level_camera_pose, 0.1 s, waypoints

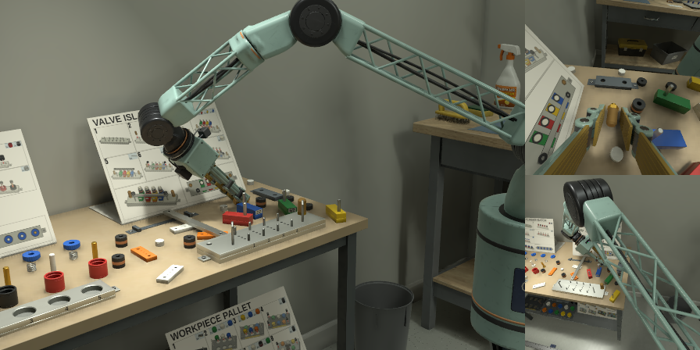R -83 591 1806, 57 70 42, 59 0 -81, 33. Base. Camera 621, -1 28 96, 100 2 0
R479648702557570542559500419033 B500500500

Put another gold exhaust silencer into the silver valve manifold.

R479648702557571542559500419000
